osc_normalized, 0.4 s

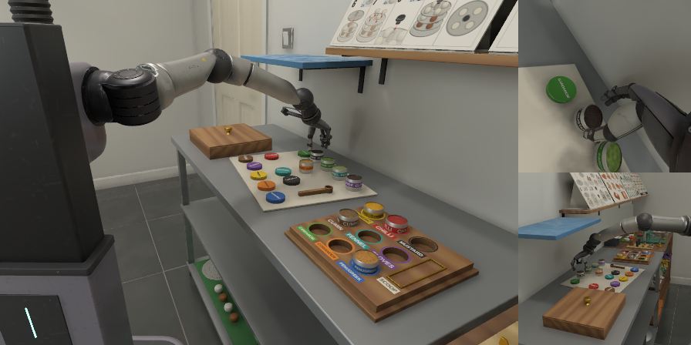R 484 -623 62, 0 0 -100, 60 -80 0, 57, tips 12 5 105, 20 74 106, 5 74 106, -8 34 55. Base. Camera -619 -427 416, 92 1 -38, 1 -100 0

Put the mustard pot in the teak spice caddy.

[-0.007, -0.002, -0.099, 0.000, 0.000, 0.000, -0.41, 0.000, 0.000, 0.000, 0.000, 0.000, 0.000, 0.000, 0.000, 0.000, 0.000, 0.000, 0.000, 0.000, 0.000, 0.000]
